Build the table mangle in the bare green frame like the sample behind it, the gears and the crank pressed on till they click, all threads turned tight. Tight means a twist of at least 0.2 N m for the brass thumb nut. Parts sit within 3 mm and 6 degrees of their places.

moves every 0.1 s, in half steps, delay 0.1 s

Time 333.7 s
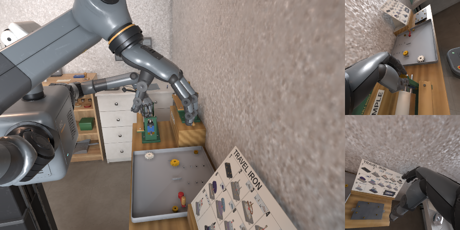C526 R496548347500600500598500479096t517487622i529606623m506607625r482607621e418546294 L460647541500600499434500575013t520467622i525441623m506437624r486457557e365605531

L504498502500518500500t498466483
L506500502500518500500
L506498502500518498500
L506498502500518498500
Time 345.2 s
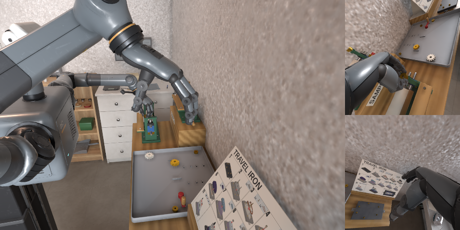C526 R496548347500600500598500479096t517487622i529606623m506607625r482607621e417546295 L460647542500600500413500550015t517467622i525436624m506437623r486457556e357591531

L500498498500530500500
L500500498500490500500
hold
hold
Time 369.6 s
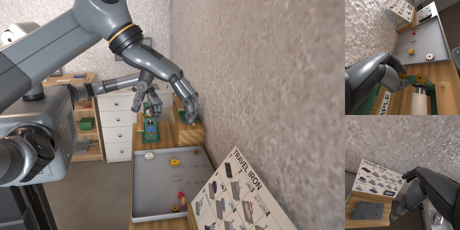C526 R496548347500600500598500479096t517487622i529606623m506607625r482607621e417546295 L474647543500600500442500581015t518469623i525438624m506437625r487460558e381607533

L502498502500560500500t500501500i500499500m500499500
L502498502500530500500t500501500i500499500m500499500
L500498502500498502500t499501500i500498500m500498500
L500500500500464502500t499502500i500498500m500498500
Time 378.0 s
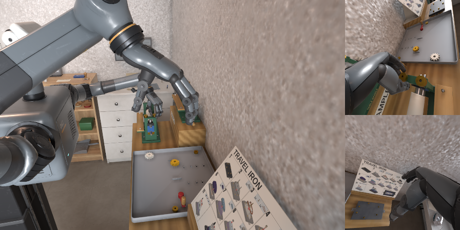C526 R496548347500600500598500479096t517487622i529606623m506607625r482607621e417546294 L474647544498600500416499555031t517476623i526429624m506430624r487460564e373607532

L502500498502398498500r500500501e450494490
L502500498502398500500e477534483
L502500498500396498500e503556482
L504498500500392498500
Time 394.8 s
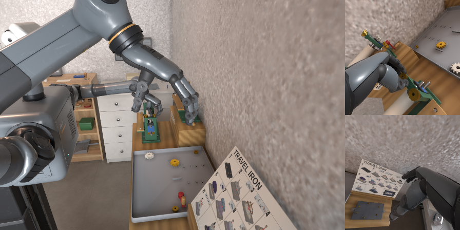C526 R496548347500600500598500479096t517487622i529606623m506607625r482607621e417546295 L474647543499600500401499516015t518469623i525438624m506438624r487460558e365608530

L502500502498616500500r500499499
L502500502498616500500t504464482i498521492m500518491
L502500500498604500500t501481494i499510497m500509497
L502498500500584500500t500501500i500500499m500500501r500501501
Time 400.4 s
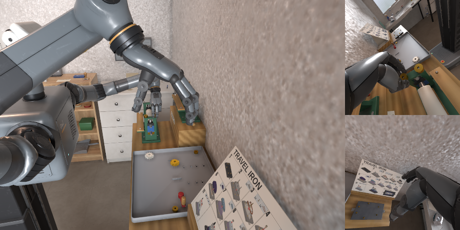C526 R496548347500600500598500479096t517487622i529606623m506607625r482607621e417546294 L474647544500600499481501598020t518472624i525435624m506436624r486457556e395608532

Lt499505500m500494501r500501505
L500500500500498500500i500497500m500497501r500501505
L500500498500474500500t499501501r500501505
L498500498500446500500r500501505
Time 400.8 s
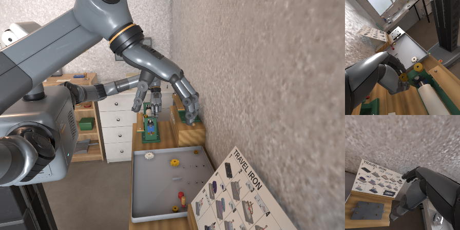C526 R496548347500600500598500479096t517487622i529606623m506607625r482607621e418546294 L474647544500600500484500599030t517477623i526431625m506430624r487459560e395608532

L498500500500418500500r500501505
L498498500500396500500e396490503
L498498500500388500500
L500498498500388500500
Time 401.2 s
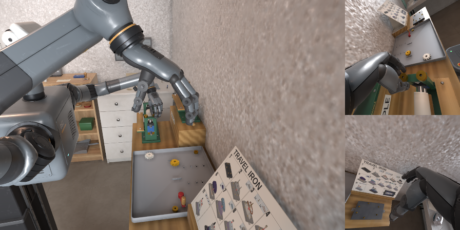C526 R496548347500600500598500479096t517487622i529606623m506607625r482607621e417546295 L474647544499600500434499575030t517476624i526431625m506431625r487460566e379608532

L502498498500394498500
L502500496500398498500t500498500i500501500m500501500e443492487
L502500498502410498500t500494500i500505500m500505500
L502500500502426498500m500505500
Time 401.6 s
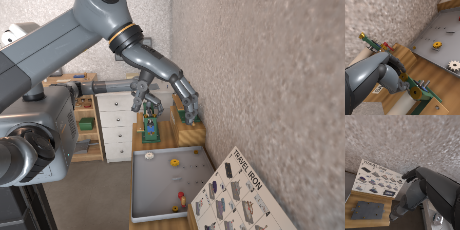C526 R496548347500600500598500479096t517487622i529606623m506607625r482607621e417546295 L474647544499600499400499505029t517476624i526431625m506431625r487460566e363604531

L502500500500452498500t500495500i500505500m500505500
Lt500499500i500505500m500505500
L500500500500496500500i500505500m500501500
L500500500t501495499i500501500m500502499
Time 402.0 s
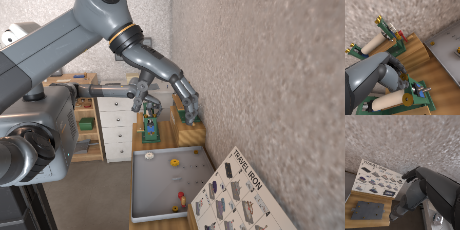C526 R496548347500600500598500479096t517487622i529606623m506607625r482607621e417546295 L474647544500600499405500468020t516472624i525436625m506436625r487460566e361605530

Lt502478493i499508497m500509496r500500498
L498500500500508500500t504466487i499514495m500515493r500500497
L500500500500520500500t504468487
L500500500500534500500t504469487i499515494m500516493r500500497
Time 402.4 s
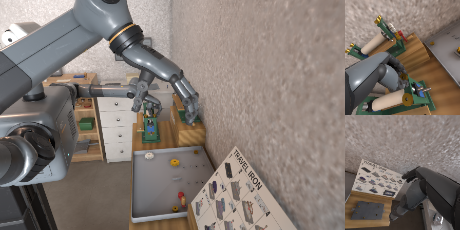C526 R496548347500600500598500479096t517487622i529606623m506607625r482607621e417546295 L474647544500600499405500470016t516470623i525438625m506436625r487460565e361605530

L500500500500546500500t504466485i499517493m500517492r500500497
L500500500500550500500t503463482i498519492m500519491
L500500500500552500500t503460479i498521491m500520490r500500497
L500500500500552500500
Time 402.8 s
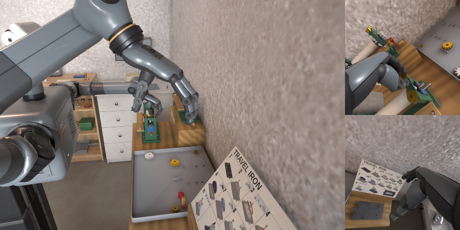C526 R496548347500600500598500479096t517487622i529606623m506607625r482607621e417546295 L474647544500600500400500500015t520469623i525438624m506438624r487460561e362603531

L500500502500552500500t501460479r500499497
L500500500500552500500
L500500500500552500500t498461480i498522491r500499498
L502498502500544500500
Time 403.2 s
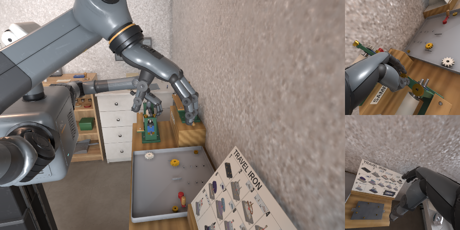C526 R496548347500600500598500479096t517487622i529606623m506607625r482607621e417546295 L474647543500600499407500537013t522467623i525439624m506438624r487459558e367604532

L502498504500530500500i499518492m500520490r500499499
L502498504500520500500
L500500500500496500500
Lt495462480r500499499
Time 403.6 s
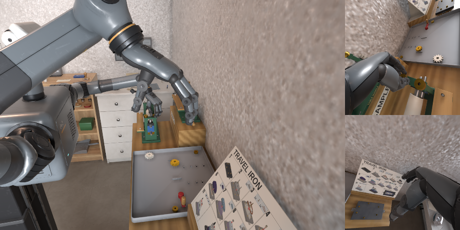C526 R496548347500600500598500479096t517487622i529606623m506607625r482607621e417546295 L474647543500600499418501558012t523467623i525440624m506438624r487458557e372605532

hold
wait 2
Lt497472488i499512495m500515493
Lt498491497i500503499m500505498
Lt500501500i500499500m500499500
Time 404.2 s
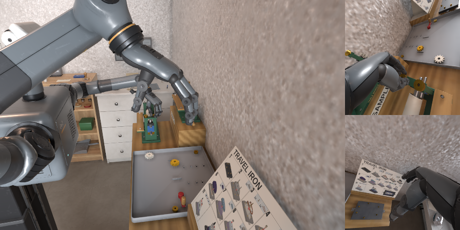C526 R496548347500600500598500479096t517487622i529606623m506607625r482607621e417546295 L474647543500600499415501553013t521467623i525440623m506437624r486457556e371605532

Lt500501500i500499500m500499500
Lt499501500i500499500m500498500
Lt499501500i500498500m500498500
Lt498507499i501493500m500494499r500501502
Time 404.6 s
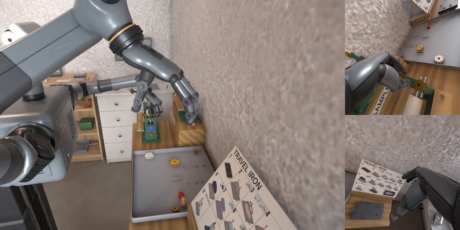C526 R496548347500600500598500479096t517487622i529606623m506607625r482607621e417546295 L474647543500600499416501554018t522470623i525438624m506434625r486457556e371605532

Lt496509500i501490501m500493500r500502506
Lt494508500i501493501m500496500r500502507
Lt496503500i500497500m500499500r500502507
Lt498500500m500501500r500501505
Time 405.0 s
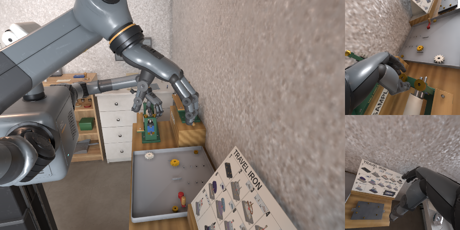C526 R496548347500600500598500479096t517487622i529606623m506607625r482607621e417546295 L474647543500600499416501554034t518478623i526429625m506428625r487459562e371605532

Lt500498500
L500500500r500500502
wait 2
L500486500
L500470500
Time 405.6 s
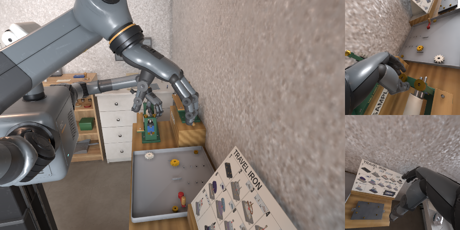C526 R496548347500600500598500479096t517487622i529606623m506607625r482607621e417546295 L474647543500600499416500554031t517477623i526429624m506429624r487460566e371605532

L502458498
L508454494500496500500t500498500m500503500
L531466481500484500500t500497500m500502500
L555484468500472500500t501484496i500506499m500508497r500500498
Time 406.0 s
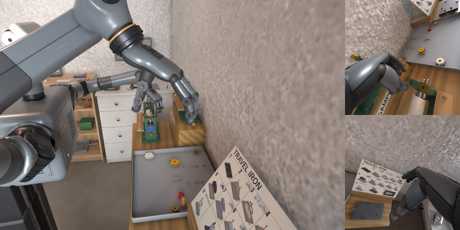C526 R496548347500600500598500479096t517487622i529606623m506607625r482607621e417546295 L475639543500600499415501553031t517476623i526429624m506430624r487460567e372602533

L576500459500462500500t500499500i500503500m500501500r500500501
L588506452500456500500t501491498i500504500m500505499r500500499
L594510448500452500500t499507502i500498501m500497502r500500501
L595510446502452498500i500499501m500498501
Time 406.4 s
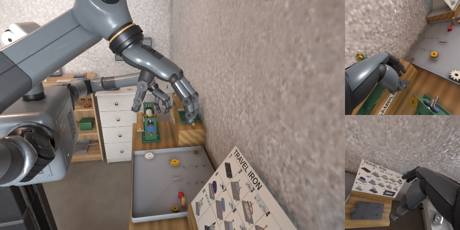C526 R496548347500600500598500479096t517487622i529606623m506607625r482607621e417546295 L489638535499600499404499529020t517469622i525433624m506434624r487460566e379600534

L595510446502452498500
L597510446500452498500
L597510446500450498500
L595512446502452498500
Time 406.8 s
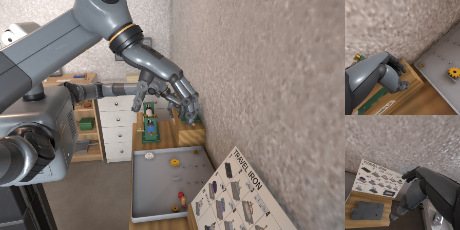C526 R496548347500600499598500479096t517487622i529606623m506607625r482607621e417546295 L510640524499600499400499494026t517474623i525432625m506432625r487460567e397606532

L582528452502460498500
L568548459502466498500
L553574468500472500500
L543592474500476500500
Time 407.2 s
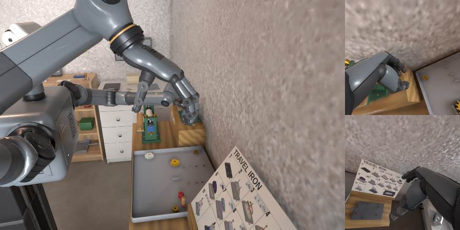C526 R496548347500600500598500479096t517487622i529606623m506607625r482607621e417546295 L527646514500600499407499464026t516474623i525432625m506432625r487460567e416614523

L539600478502480498500
L535602480502482498500
L523602485500488500500
L510596492500494500500e511526470
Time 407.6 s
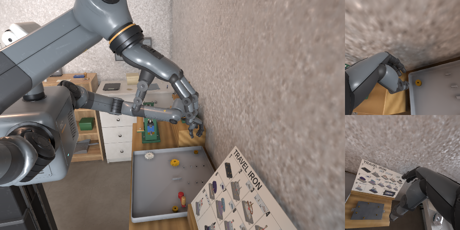C526 R496548347500600500598500479096t517487622i529606623m506607625r482607621e417546295 L536666509500600500414500449026t516474623i525432625m506432625r487460567e425622512

L502572498e503518482
L498544500e500512490
L498522500
hold
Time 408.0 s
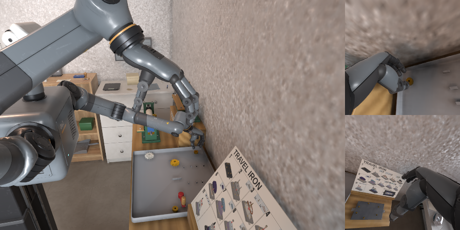C526 R496548347500600500598500479096t517487622i529606623m506607625r482607621e417546295 L538681508500600500415499447026t516474624i525432625m506432625r487460567e427626508

L500502498
hold
hold
hold
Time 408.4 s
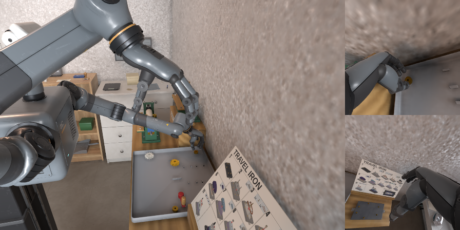C526 R496548347500600500598500479096t517487622i529606623m506607625r482607621e417546295 L538682508500600500415500447026t516474624i525432625m506432625r487460567e427626507

L500508502
L500518502500498500500
L500528500
L500532500
L500530500
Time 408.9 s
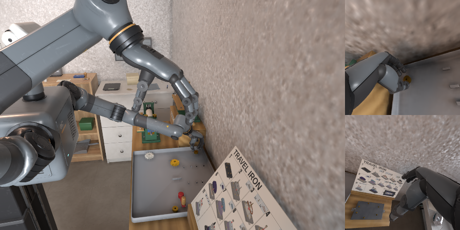C526 R496548347500600500598500479096t517487622i529606623m506607625r482607621e417546295 L538686508500600500416499446026t516474623i525432625m506432625r487460567e427627506

L500522500
hold
L498502500
hold
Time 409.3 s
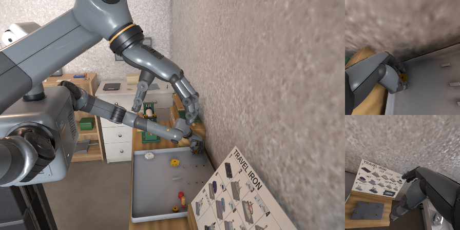C526 R496548347500600500598500479096t517487622i529606623m506607625r482607621e417546295 L538690508500600500416500446026t516474624i525432625m506432625r487460567e427629504

Lt500494500i499506500m500505500
hold
Li499506500m500505500
Lt501498499i500502499m500501499
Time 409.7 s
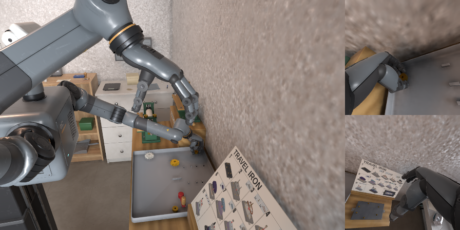C526 R496548347500600500598500479096t517487622i529606623m506607625r482607621e417546295 L538690508500600500416500446020t516471624i525435625m506435625r487460567e427629505

Lt501493498i500504498m500503498r500500499
Lt501487496i500506498m500505497r500500497
Lt501486496m500506498
Lt501489497i500505499m500504499r500500497
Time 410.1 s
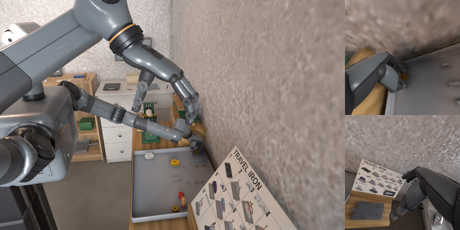C526 R496548347500600500598500479096t517487622i529606623m506607625r482607621e417546295 L538691508500600500416500446019t517471623i525436624m506436624r487460565e427629505

Lt501492498i500504499r500500497
Lr500500497
Lr500500497
L500492500r500500497
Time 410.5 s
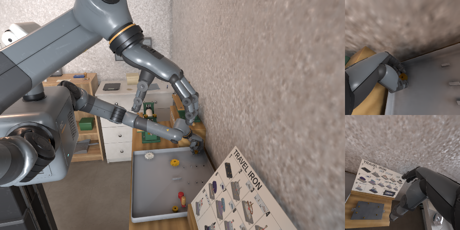C526 R496548347500600500598500479096t517487622i529606623m506607625r482607621e417546295 L538691508500600500416500446018t516470623i525437625m506435625r487460562e427629504

L500478500
L502454502r500499498
L500424502
L498402500e497470530
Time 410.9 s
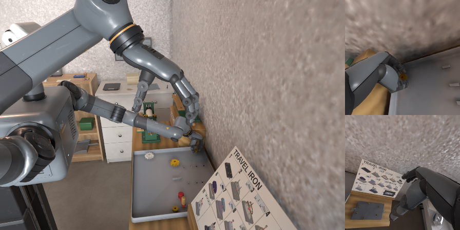C526 R496548347500600500598500479096t517487622i529606623m506607625r482607621e417546295 L538686508500600500416500446018t516470623i525436625m506435625r487460559e427628506

L496392504500498500500t502491498r500499499e499464530
L492390510500496500500t502490498i500505499m500505498e499466528
L487392513500496500500t502488497m500506498r500499499e497468526
L481394519500494502500i500506498r500499499e497466526
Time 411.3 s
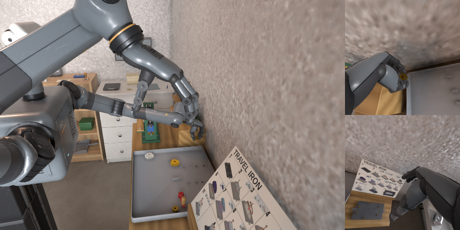C526 R496548347500600500598500479096t517487622i529606623m506607625r482607621e417546295 L537664509500600500416500445018t517470623i525436625m506435625r487458557e426621512

L475396527500490502500e495464526
L468400535500486500500
L460408544500484500500
L452416550500482502500
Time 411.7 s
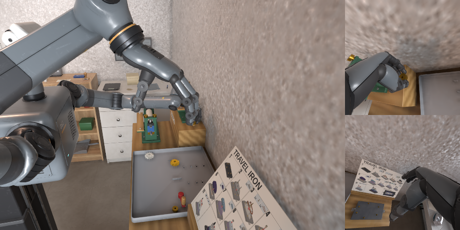C526 R496548347500600500598500479096t517487622i529606623m506607625r482607621e417546295 L532641514500600500420500439018t517470623i525437624m506436624r486457556e424614518

L447420556500480502500
L443428560500478500500
L439438565500476500500
L433458571498474502500e457478528
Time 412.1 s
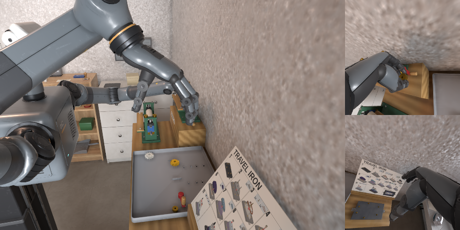C526 R496548347500600500598500479096t517487622i529606623m506607625r482607621e417546295 L520624526501600500430500428018t517470623i525437624m506436624r486457556e418609524

L428480577500472502500e447484528
L426500579500470500500t501490497i500504499m500505498
L426514579500470500500t501491498
L426524579500470502500t501492498m500504498
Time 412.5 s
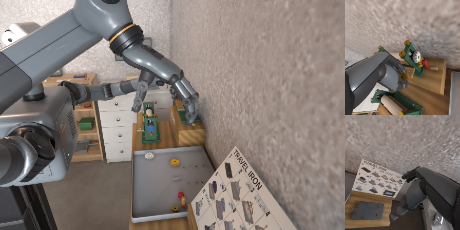C526 R496548347500600500598500479096t517487622i529606623m506607625r482607621e417546295 L505619542501600499446500416018t517470623i525436624m506436624r486457556e407606530

L426526579500472502500i500504499
L428526577500472502500
L428526577502470500500t501490497i500505499m500505498
L426526577502470500500t501491498i500504499e446496506
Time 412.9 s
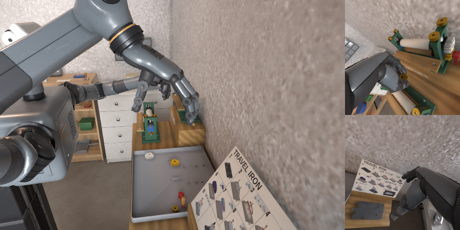C526 R496548347500600500598500479096t517487622i529606623m506607625r482607621e417546295 L489624559500600499466499406018t517470623i525436625m506435624r486457556e394606532

L426526577500472502500m500504499e450494504
L426526577500472502500t500492498e456496502
L426526579500470500500
L426526579502470500500
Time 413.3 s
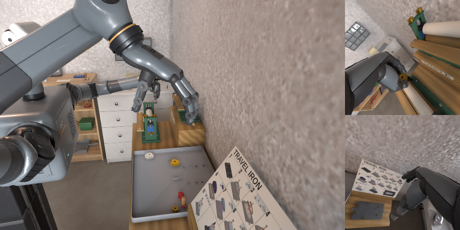C526 R496548347500600500598500479096t517487622i529606623m506607625r482607621e417546294 L473630576500600499487499401018t516470623i525436625m506435624r486457556e383606533

L426526577502472500500
L433530571500474502500
L441534561500476502500
L458536544500484500500t502490498m500506498
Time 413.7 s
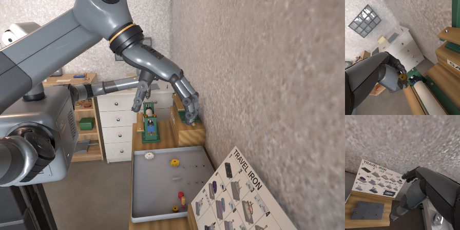C526 R496548347500600500598500479096t517487622i529606623m506607625r482607621e417546295 L458636592500600499508499400018t516470623i525436625m506435625r486457556e377607532

L479534521502492500500t502489497i500505499
L494526506t502492498i500504499m500505498
L500512500
L502502498
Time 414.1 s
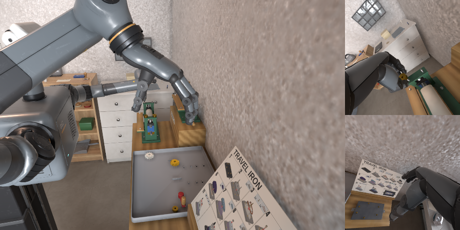C526 R496548347500600500598500479096t517487622i529606623m506607625r482607621e417546295 L452643598500600499516499401018t516470623i525436625m506435625r486457556e376609532

hold
hold
L500500500
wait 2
L500502500
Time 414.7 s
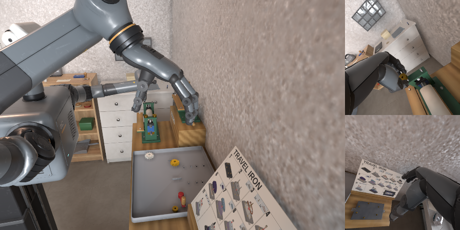C526 R496548347500600500598500479096t517487622i529606623m506607625r482607621e417546295 L452644598500600500516500401018t517470623i525436625m506435624r486457556e376609532

L502506500
L502510500
L502510500e502496502
L500512500
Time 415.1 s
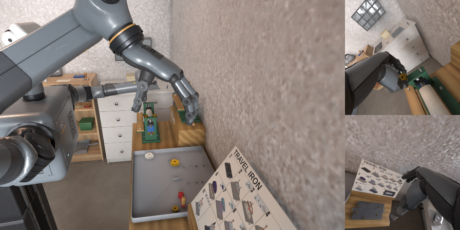C526 R496548347500600500598500479096t517487622i529606623m506607625r482607621e417546295 L453645598500600500516500401018t517470623i525436625m506436624r486457556e376610531

L500512500
L498510500
L500500500t500490497
Lt500489497i500504499
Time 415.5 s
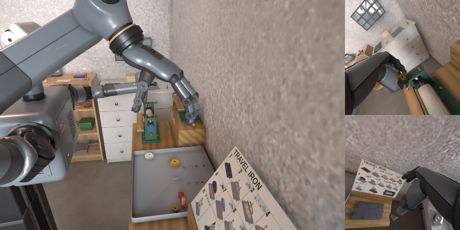C526 R496548347500600500598500479096t517487622i529606623m506607625r482607621e417546294 L453647598500600500516500401018t517470623i525437625m506436624r486457556e376610531

hold
L498500502
hold
hold
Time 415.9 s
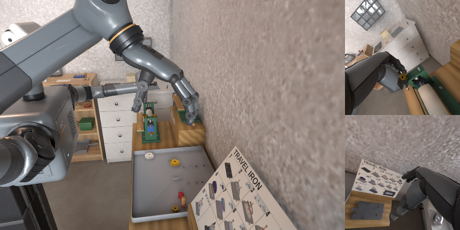C526 R496548347500600500598500479096t517487622i529606623m506607625r482607621e417546295 L453647598500600500516500401018t517470623i525437625m506436624r486457556e376610531

Lt500491498i500503499
Le508524492
L498498502t501490497i500504499e523554481
Lt501489497e535570472
Lt500490497i500503499e543568468
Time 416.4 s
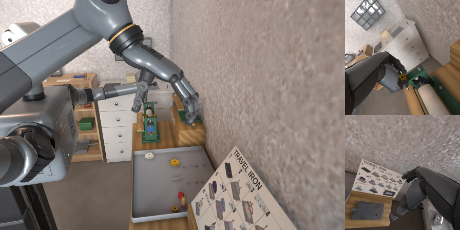C526 R496548347500600500598500479096t517487622i529606623m506607625r482607621e417546295 L453647598500600500516500401018t516471623i525437624m506436624r486457556e378615530

L500498502t500489497i500503499e550562464
Lt500491497m500503499e554554462
L498498502t500489497e558546461
Lt500488497m500504499e560540461
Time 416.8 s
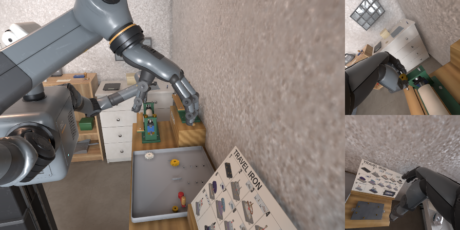C526 R496548347500600500598500479096t517487622i529606623m506607625r482607621e417546295 L453647598500600499516499401018t517471623i525437624m506436624r486457556e388629522

L498496502t501486496i500504499m500505498e562532461
Le560524463
hold
hold
